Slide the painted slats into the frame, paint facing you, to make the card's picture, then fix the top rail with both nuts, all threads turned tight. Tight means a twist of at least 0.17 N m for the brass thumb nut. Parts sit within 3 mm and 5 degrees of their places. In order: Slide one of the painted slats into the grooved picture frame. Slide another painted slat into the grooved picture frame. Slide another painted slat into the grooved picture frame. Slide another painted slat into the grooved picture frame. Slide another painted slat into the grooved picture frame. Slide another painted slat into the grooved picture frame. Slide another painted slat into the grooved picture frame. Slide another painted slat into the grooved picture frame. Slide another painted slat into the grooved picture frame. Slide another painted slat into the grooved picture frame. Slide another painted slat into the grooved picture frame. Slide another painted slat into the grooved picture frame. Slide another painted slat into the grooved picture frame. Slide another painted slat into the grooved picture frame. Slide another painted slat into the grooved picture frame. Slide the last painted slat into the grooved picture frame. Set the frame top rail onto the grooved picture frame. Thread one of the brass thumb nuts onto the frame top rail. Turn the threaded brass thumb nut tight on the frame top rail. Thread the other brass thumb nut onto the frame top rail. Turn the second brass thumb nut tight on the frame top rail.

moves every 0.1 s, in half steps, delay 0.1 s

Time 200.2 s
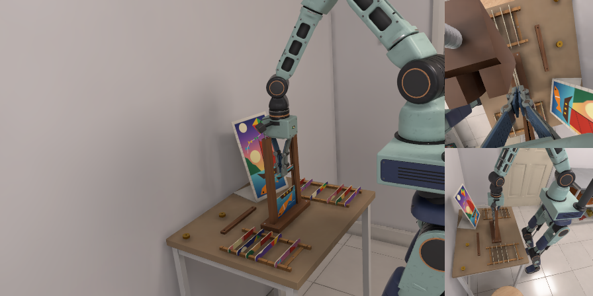C518 R533630569498600501421497562001e579486554

R498548499500500500510
R498524499502500501508
hold
hold
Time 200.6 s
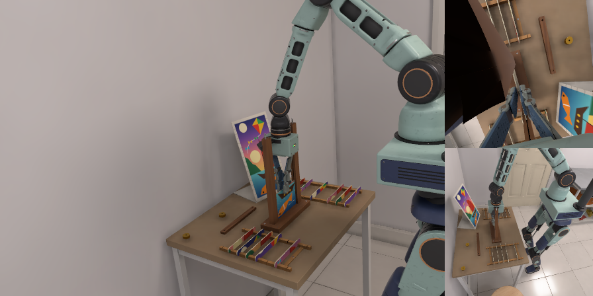C518 R532642569497600502421497562013e572493557

hold
hold
R502468501
R504438500
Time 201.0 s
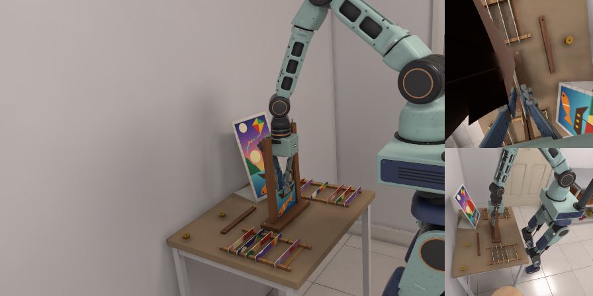C518 R532642569497600502421497562014e571493556

R514432494
R527448487
R546470481
R566492478
